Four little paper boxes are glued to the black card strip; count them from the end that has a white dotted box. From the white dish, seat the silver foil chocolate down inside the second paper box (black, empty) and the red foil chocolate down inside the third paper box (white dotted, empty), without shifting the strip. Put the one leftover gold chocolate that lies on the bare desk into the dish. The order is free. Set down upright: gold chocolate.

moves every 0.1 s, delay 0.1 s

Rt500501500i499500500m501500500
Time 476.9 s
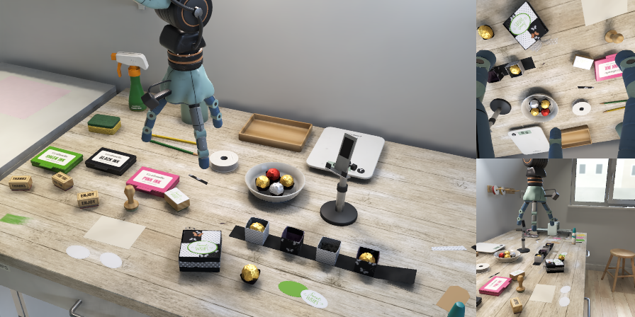C533 R478629465500600500462500593142t500418647i571541647m429541647e418520422

R501501501500501500500t500512500i490494500m510494500
R503502502500504500500
R507505504501508499500t500511499i491495499m509495499
R511508507501511498500t500507499i491495499m509495499
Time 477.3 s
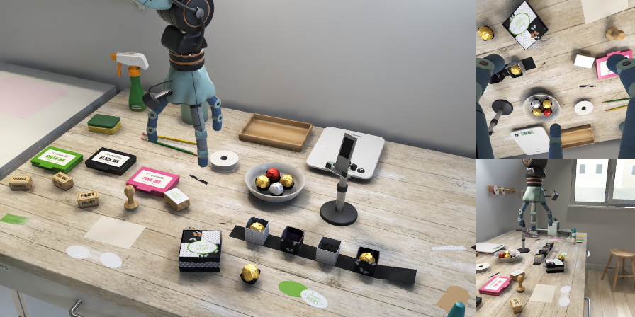C533 R480630466500600500468500595124t500430647i561535647m439535647e419521423

R513510509501514498500t500506500i490495500m510495500
R515511510502517498500t500505500i490494500m510494500
R517511510502519497500t500506500i489494500m511494500
R517512510502519497500t500507500i490494500m510494500
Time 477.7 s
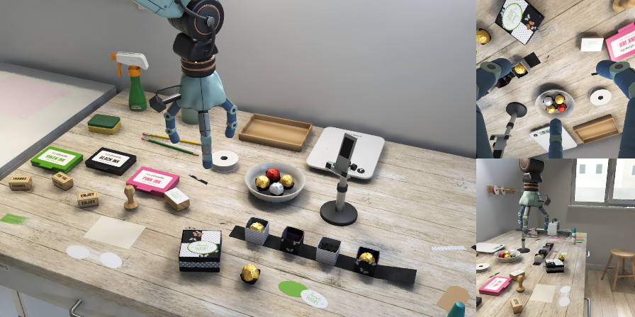C533 R486635470504600501492499600101t500437647i549529647m451529647e424526426

R516512511502518497500t500508500i490494500m510494500
R516512511503518498500t500508500i490494500m510494500
R516512511503518498500t500508500i490494500m510494500
R517512510503518498500t500509500i490494500m510494500
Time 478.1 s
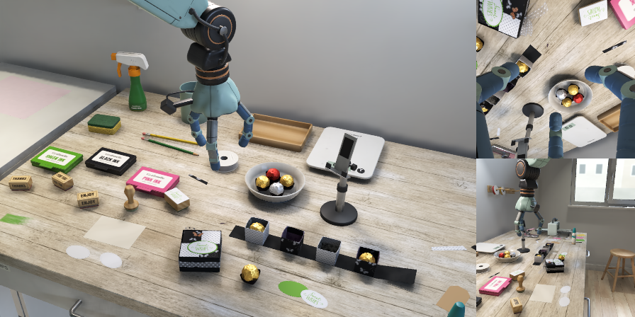C533 R494640475508600503520495598077t500447646i538522647m462522647e428532430

R517512511503519497500t500509500i490494500m510494500
R517512511503519497500t500512500i490494500m510494500
R516512511504518498500t500512500i491495500m509495500
R516512510504518498500t500512500i496497500m504497500
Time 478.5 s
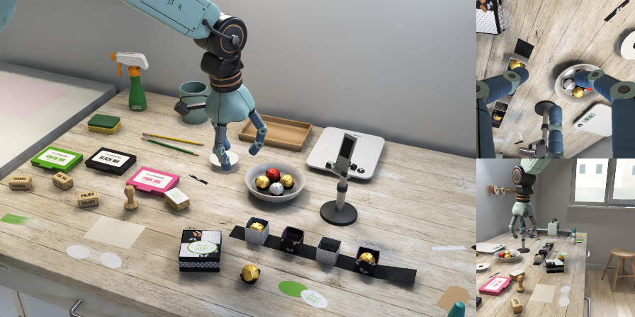C533 R501645479512599505547490588051t500460647i526515647m474515647e433538433

R517512510504518498500t500512500i497498500m503498500
R517512511504518498500t500503499i495497498m505497498
R517512511505518498500t500513496i481489492m519489492
R516512511505518498500t500505499i494497498m506497498
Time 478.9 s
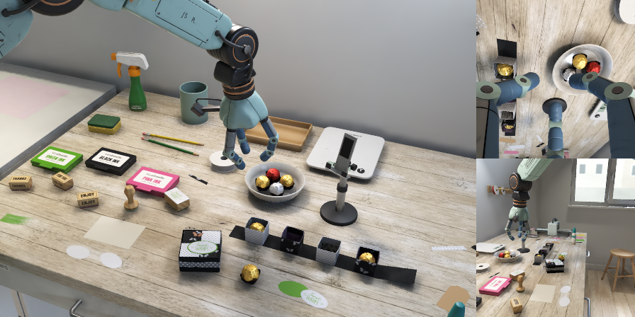C533 R509651484516598507569484571033t500470645i519511645m481511645e437546436

R516513510505518499500t500514496i486492494m514492494
R516514510505518499500t500498502i510506504m490506504
R516514510504517499500
R514513509504515499500
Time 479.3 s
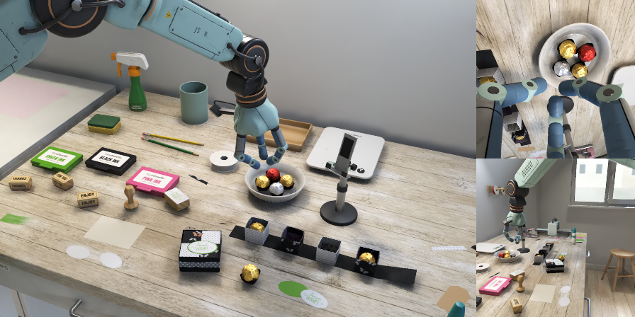C533 R516657488520598508585479548026t500476645i517510645m483510645e440555439

R511513507504511499500
R507513504502506499500
R503510502
hold
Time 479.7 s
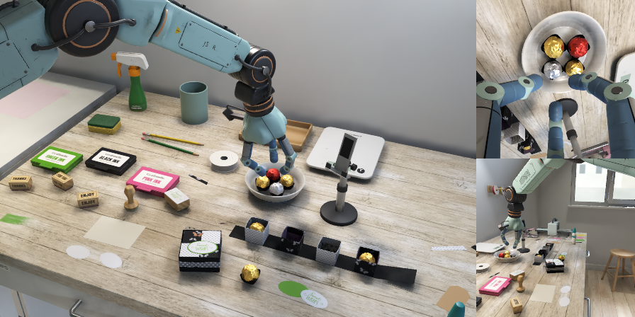C533 R520662490521597509589477538036t500474646i523513646m477513646e442561440

hold
hold
hold
R501505500
R502510500
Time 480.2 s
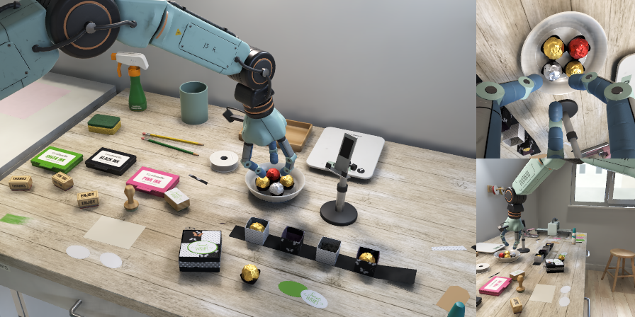C533 R520663490522597509589476538036t500474646i523513646m477513646e443562440

R504516500
R504520501500501500500
R503520501
R502516501
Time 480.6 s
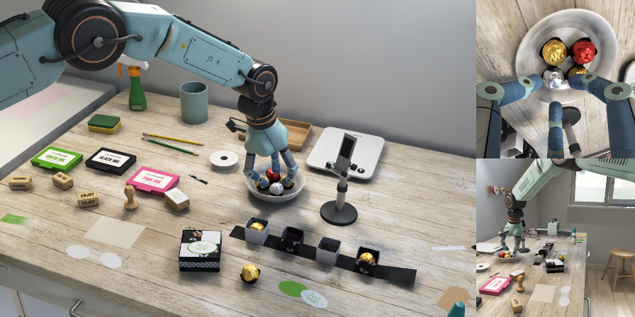C533 R521671491522597509590477538036t500474646i523513646m477513646e444568441

R502511500
R501509500
hold
hold
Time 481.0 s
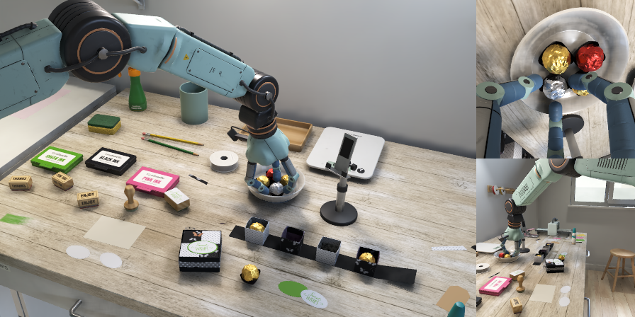C533 R522675491522597509590477538036t500474646i523513646m477513646e445571442

R500500500
hold
Rt500504500i496498500m504498500
hold
Rt500504500
Rt500504500i496498500m504498500
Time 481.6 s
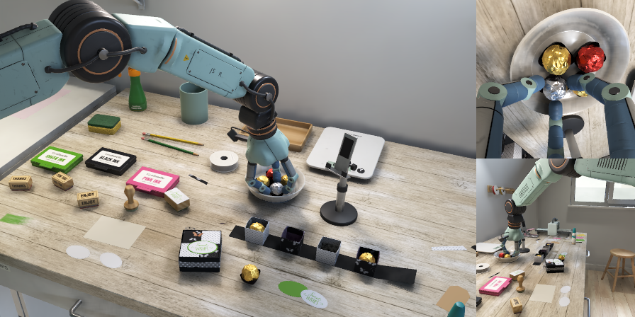C533 R522675491522597509590476538029t500477646i519511646m481511646e445571442

Rt500504500i496498500m504498500
Rt500504500i496498500
Rt500501499i498499499m502499499
Rt500504498i495497497m505496497
hold
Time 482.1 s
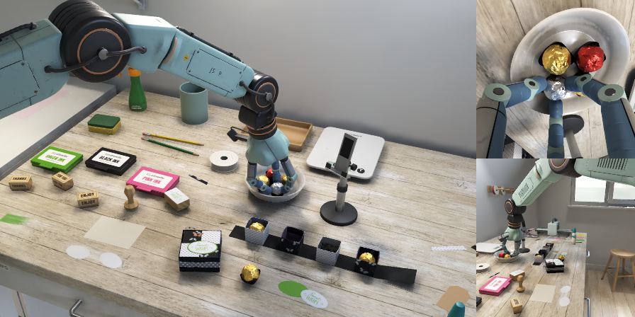C533 R522674491522597509590476538025t500479647i518510647m482511647e445571442

Rt500505499i494497498m506496498
Ri495497498
hold
Rt500504498m506496497
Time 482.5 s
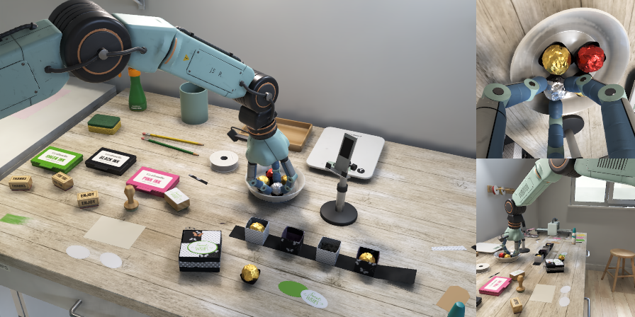C533 R522674491522597509590476538024t500480647i517510646m482511647e445571442

R500500500
R500497500
R500492500
R499483500
R499474498
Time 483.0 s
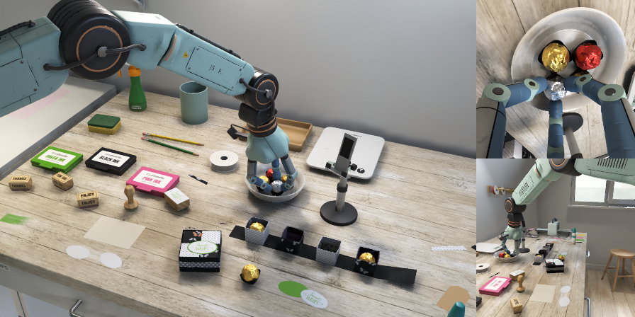C533 R521671491522597509590476538024t500480646i517510646m482510647e445569441

R499468488500504502500
R498468476500508505500
R499478466500511507500
R500491460500514507500
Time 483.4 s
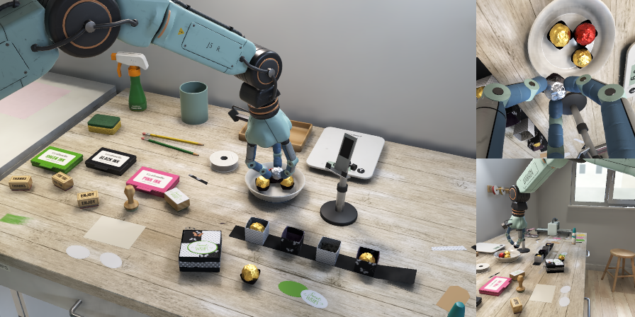C533 R520658482517598507594482528024t500480646i517510646m482510647e444558436

R504499457499516508500
R507500458498515508500
R512501459498515508500
R516501460498515507500
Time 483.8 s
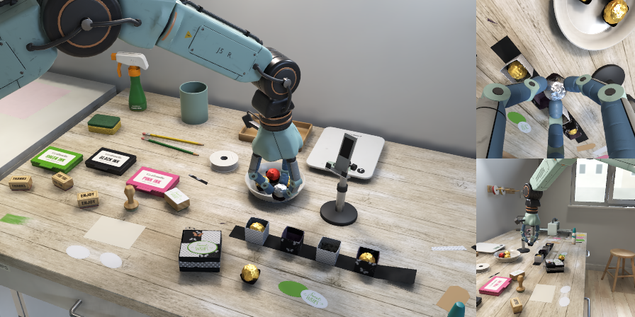C533 R523658463507600503600493505024t500480646i517510646m482510647e448557428

R516506466498513506500
R513512473498511505500
R507514485
R502513495499502500500
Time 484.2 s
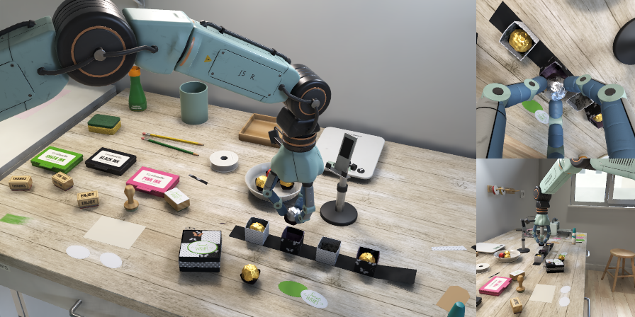C533 R528662451500600500599500490024t500480646i517510646m482510647e453565423

hold
hold
R500501500
R500501500i495498498m506496497
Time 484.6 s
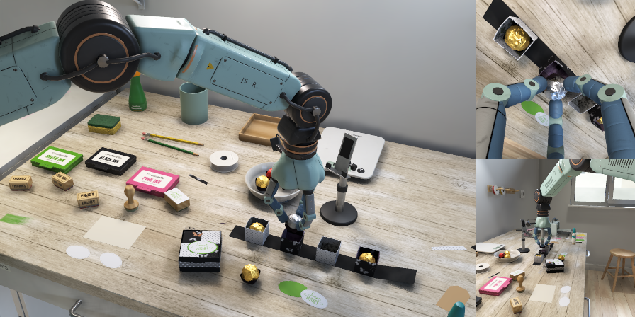C533 R528664451500600500599500489024t500480646i517510646m482510647e453566423

hold
hold
R500503500
R500507501
R501511501
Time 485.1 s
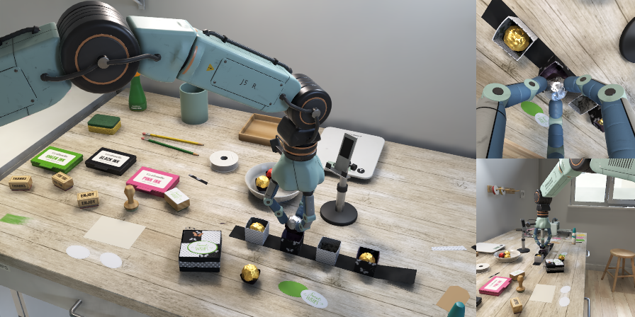C533 R528666451500600500599500489024t500480646i517510646m482510647e453567423

R501511500
R500510500
R500509500
hold
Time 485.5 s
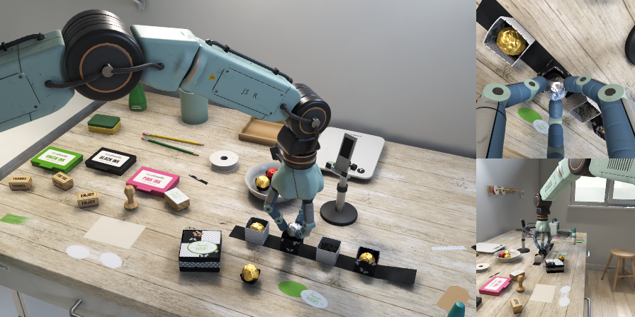C533 R528670451500600500599500489024t500480646i517510646m482510647e454570424

hold
R500500500
hold
R500500500t500503499i496499499m505497498
Rt500501500i499500500m502499500
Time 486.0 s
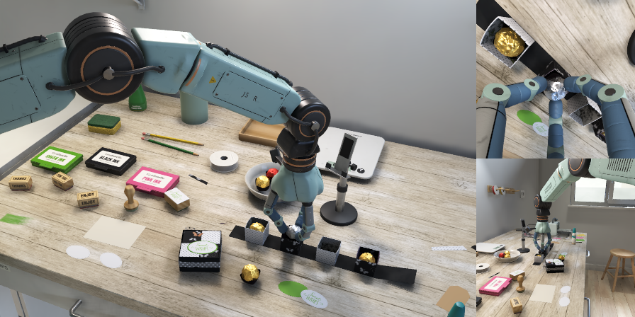C533 R528671451500600500599500489024t500480646i517510646m482510647e454570424

Rt500499500i501500500m499501500
Rt500497500i503501500m497502500
Rt500497500
Ri503502500
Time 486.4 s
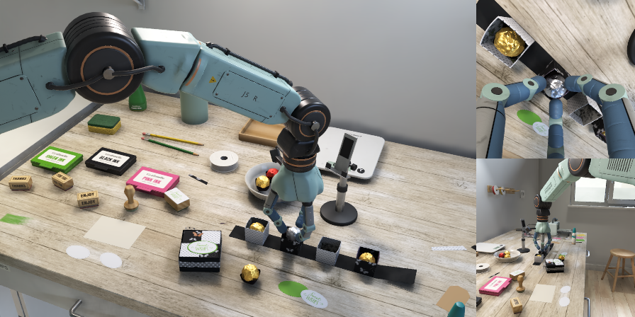C533 R528671451500600500599500489029t500477646i519511646m480512647e454570424

Rt500498500
hold
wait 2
R500494500t500498500i502501500m498501500
R500487500
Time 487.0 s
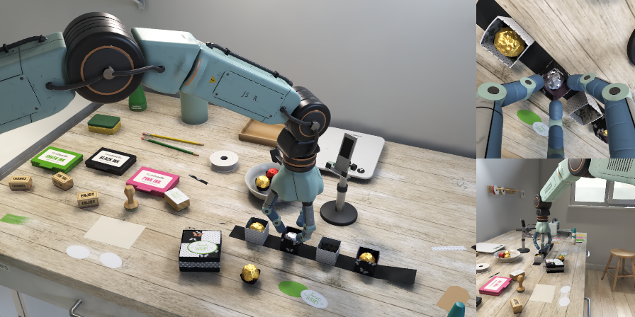C533 R528670451500600500599500489033t500475647i521512647m479512647e454570424

R498478503501497500500
R495474506502493501500
R493478510502488500500
R492487514502484500500
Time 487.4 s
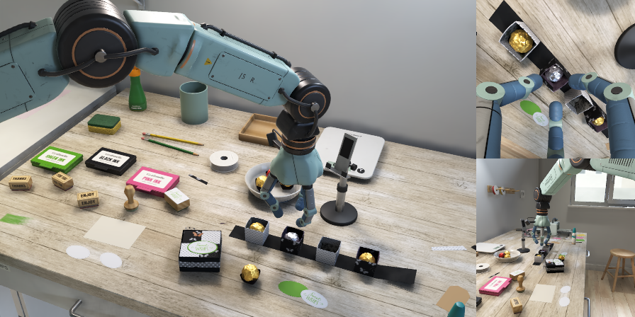C533 R526660454500600502600500500037t500474647i523513647m477513647e451562424

R490494516503483500500
R490497516503483499500
R490499516503482499500
R491499516503482499500
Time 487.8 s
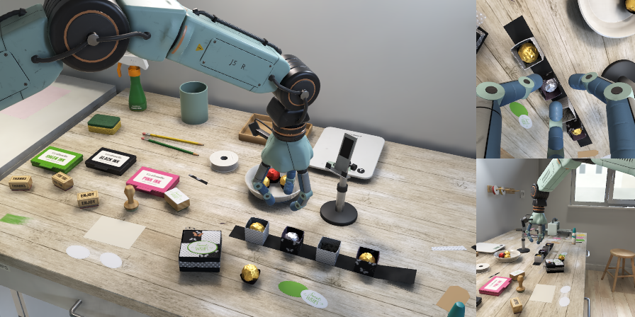C533 R522658461500600506597498526037t500474647i523513647m477513647e449559426

R491500516503483499500
R491500516503483499500
R492500516503483499500
R494500516503483498500
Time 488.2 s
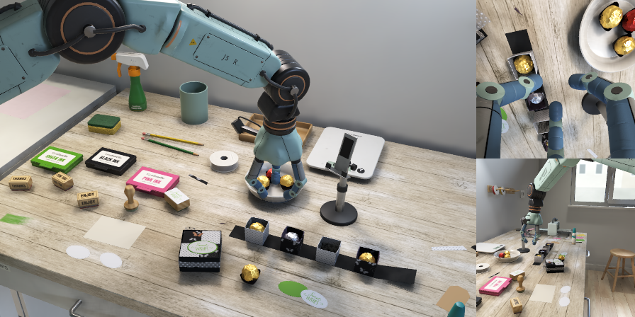C533 R519658468500599511586495550037t500474647i523513647m477513647e448557428

R495501516504483498500
R495500516504483498500
R497500517503483497500
R498500517503483497500
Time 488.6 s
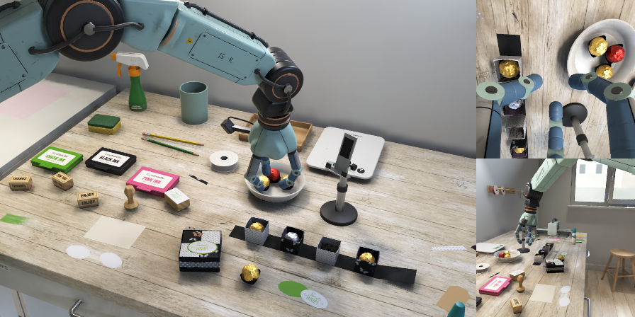C533 R517658476500599516570489570037t500474647i523513647m477513647e447558430

R498501517503483497500
R500500517503483497500
R501499518503482497500
R502500518504483496500
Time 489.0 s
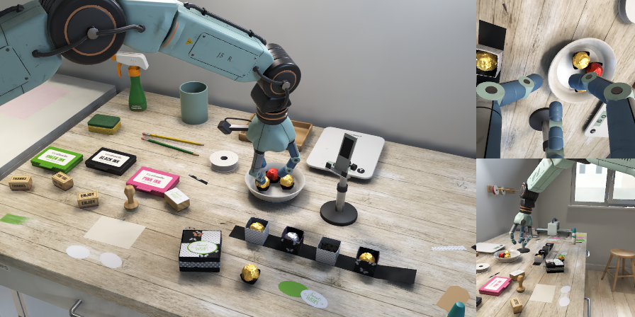C533 R517658483500598520549483586037t500474647i523513647m477513647e447561433

R502501518504483496500
R503500518503483496500
R504501518503483496500
R504501518503483496500
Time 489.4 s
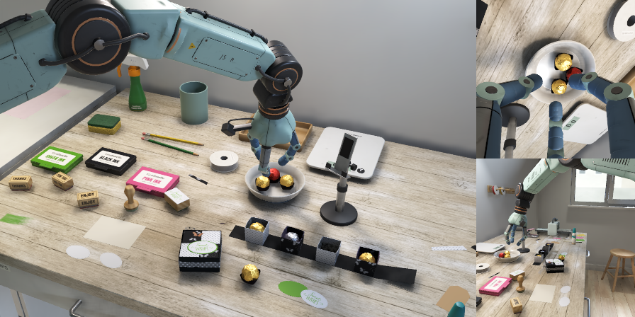C533 R518658491500597525523476594037t500474647i523513647m477513647e448567435

R504502518503484495500
R504504519504484495500
R503507517504485496500
R503510514503488496500
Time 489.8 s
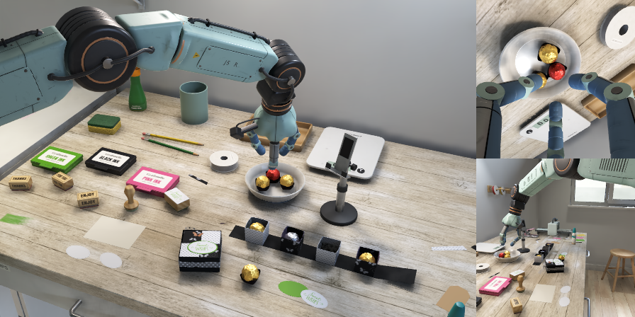C533 R520660499499596529498471596037t500474647i523513647m477513647e449575438

R502512510501493497500
R501513505
R500509502
hold
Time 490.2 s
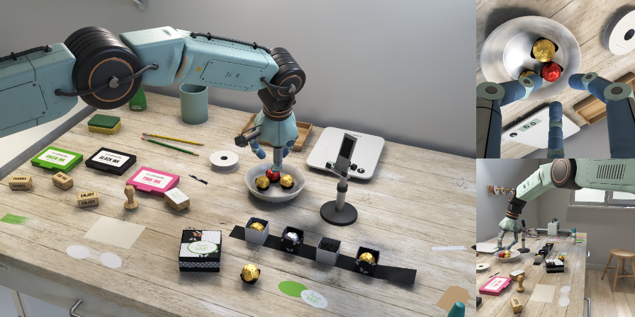C533 R520665502500595530492470595037t500474647i523513647m477513647e449582439

hold
R501506501501500500500
R501513502
R501518502
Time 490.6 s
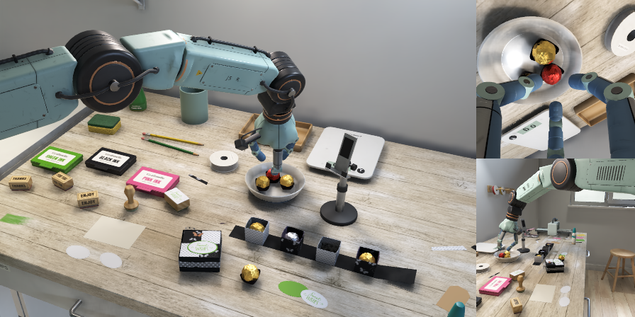C533 R521668503500595531492469595037t500474647i523513647m477513647e449584440

R501519503
R500516503
R500512502
R500506501
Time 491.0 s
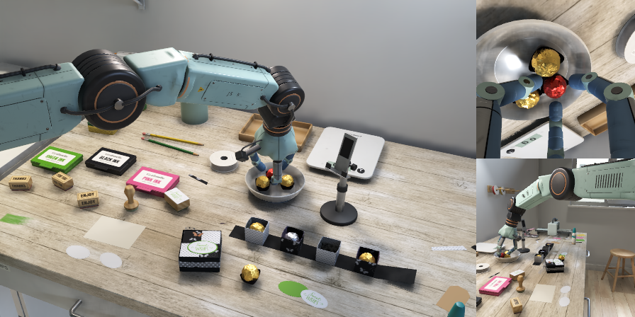C533 R521675504500595531492469595037t500474647i523513647m477513647e449592440

hold
hold
Rt500505500i496497500m505497500
hold
Rt500505500i496498500m505497500
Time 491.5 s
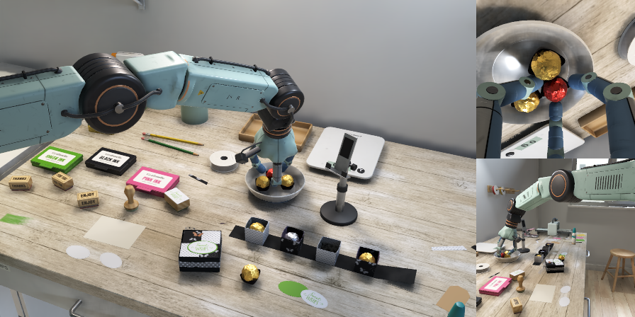C533 R521675504500595531492469595030t500477647i521512647m480512647e449592440

Rt500505500i495498500m505497500
Rt500501500i495498500m501499499
Rt500501499i498499499m503498498
Rt500504498i495497497m507496496
Ri497498497m507497497
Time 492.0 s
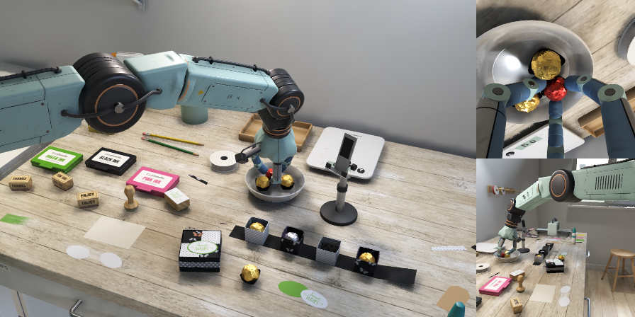C533 R521675504500595531492469595027t500478647i518511647m481511647e449592440

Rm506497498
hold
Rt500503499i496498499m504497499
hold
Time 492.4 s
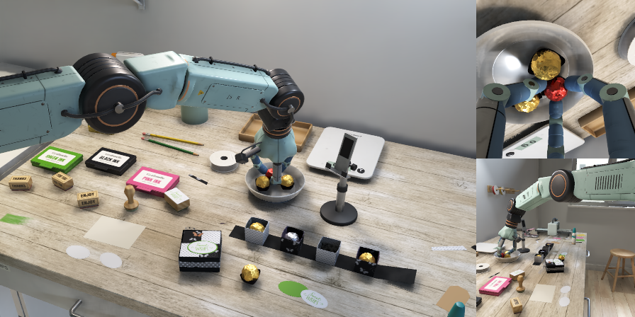C533 R521675504500595531492469595025t500479646i519510646m482511647e449592440

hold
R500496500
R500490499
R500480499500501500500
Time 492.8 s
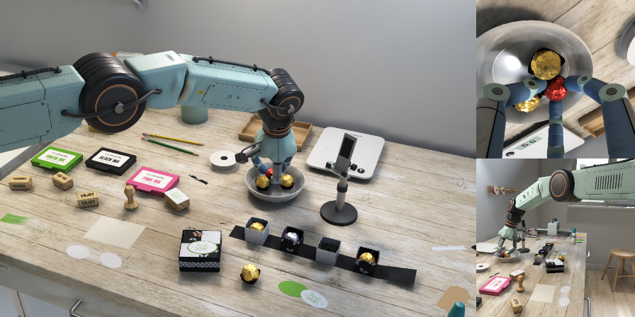C533 R521674504500595531492469595025t500479646i518510646m482510647e449590440

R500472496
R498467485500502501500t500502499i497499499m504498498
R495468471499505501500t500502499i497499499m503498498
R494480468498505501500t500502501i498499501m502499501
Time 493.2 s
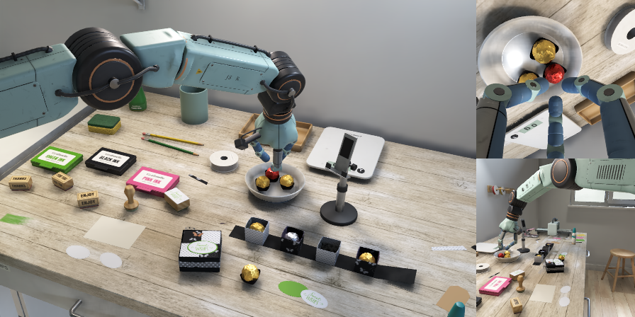C533 R520662499500595531495469595017t500482645i514508645m487508645e448571436

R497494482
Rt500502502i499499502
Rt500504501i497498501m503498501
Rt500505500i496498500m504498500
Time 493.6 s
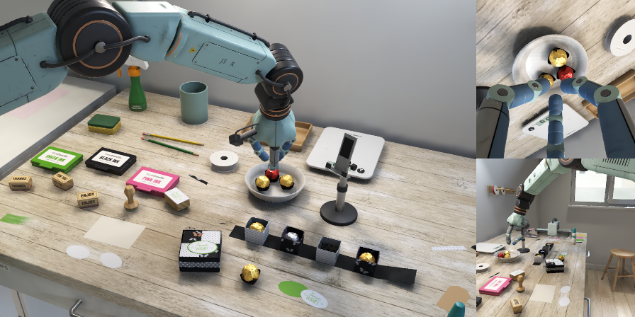C533 R519659493501596530498470595013t500485647i513507647m488507646e448566434

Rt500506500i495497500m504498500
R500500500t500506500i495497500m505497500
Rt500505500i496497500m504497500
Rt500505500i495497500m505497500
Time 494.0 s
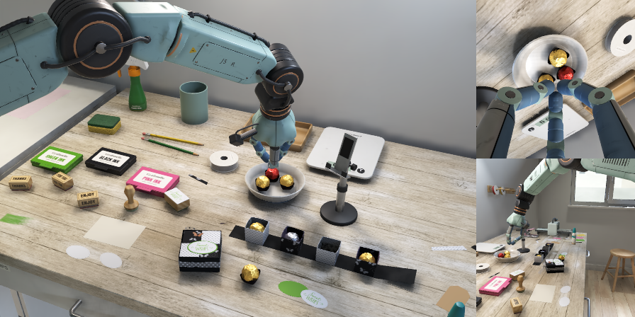C533 R519658492501596529498471596001t500491647i508505647m493504647e448566434

Rt500504498i495497497m505497497
Rt500506497i494496496m506496496
R500501501i494496496m506496496
R501503505501499500500t500500499i499500498m501500498
R501506510502498500500t500489500i509505500m491505500
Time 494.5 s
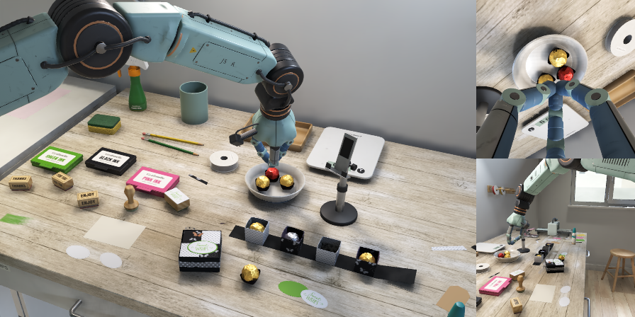C533 R519659493501596530498470595000t500493647i507504647m494504647e448567435

R503511517502497499500t500482500i515509500m484509500
R503514522503496499500t500483500i515509500
R503513520503496500500
R503509514502497500500i505503500m495503500
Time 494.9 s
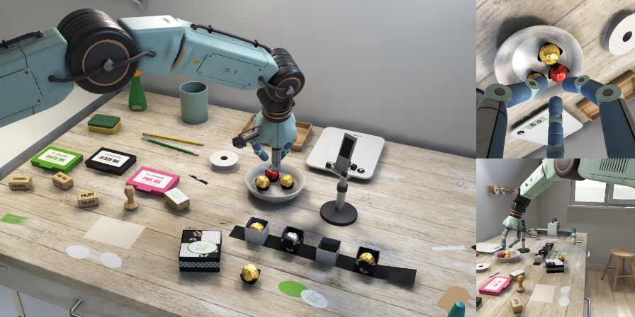C533 R520664501500594533493467594030t500476647i520511646m480511647e449579438

hold
R500501502501500499500
hold
hold
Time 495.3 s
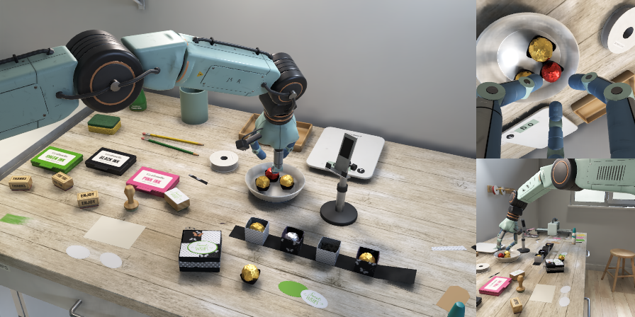C533 R521665503500594534491466593036t500474647i523513646m477513647e449581439

R500506501500499500500
R500513501
R500517502501499500500
R500518503
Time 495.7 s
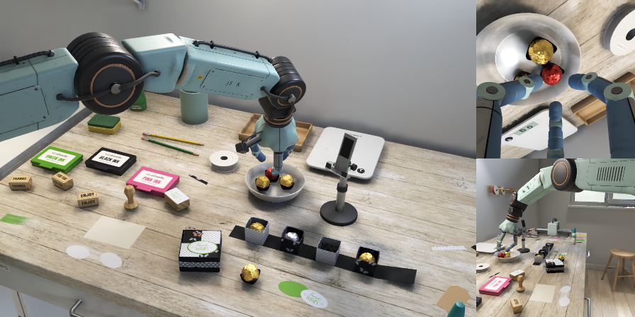C533 R521669504499594535490466593036t500474647i523513646m477513647e450585439

R500516503
R499512502
R500506501
hold
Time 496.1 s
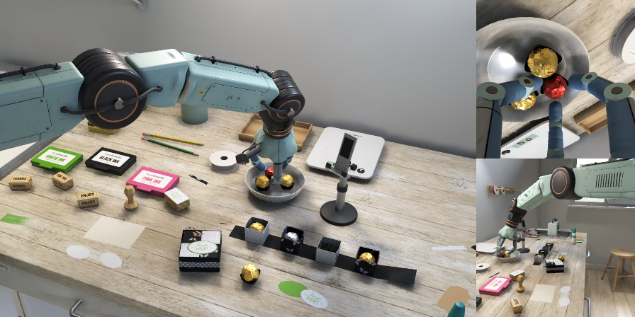C533 R520675505499594535490465593036t500474647i523513646m477513647e450591439

hold
hold
Rt500506500i496498500m505497500
hold
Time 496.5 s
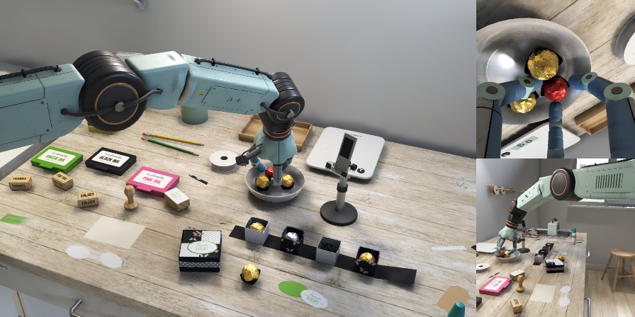C533 R520675505499594535490465593035t500475647i522513647m478513647e450591439

Ri496497500m505497500
Rt500506500i496497500m505497500
Rt500501500i498499500m501499500
Rt500504498i496498498m505497497
Rt500505497i494497497m507496496
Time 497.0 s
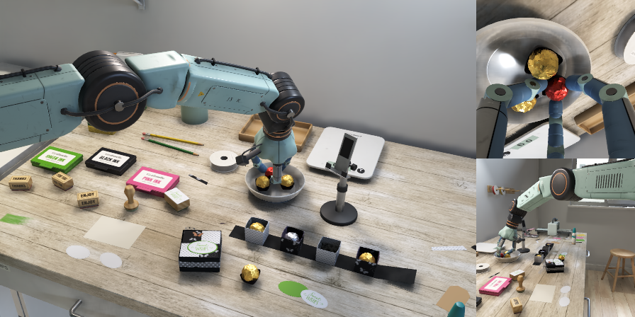C533 R521675505499594535490465593026t500480647i519511647m481511647e450591439

hold
Rt500504498
hold
hold
R500496500
